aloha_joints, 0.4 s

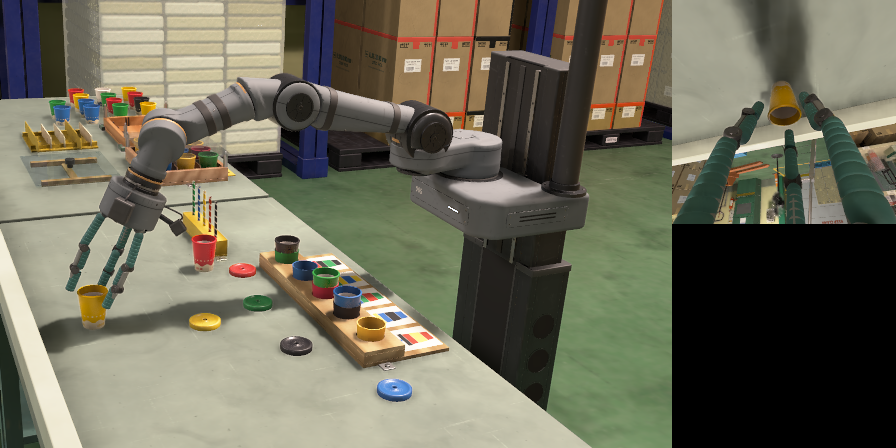R joints -14 13 69 41 -15 52 -40, 848 37 67, 42 -2 -91, -42 88 -21, 64. Torso joints 787. Base. Camera 1111 1427 706, -44 -83 -34, -89 44 6
[-0.238, 0.230, 1.205, 0.721, -0.269, 0.914, -0.704, 0.50, 0.787, 0.000, 0.000, 0.000]

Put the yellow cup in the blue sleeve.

[-0.248, 0.239, 1.212, 0.726, -0.271, 0.889, -0.683, 0.36, 0.787, 0.000, 0.000, 0.000]
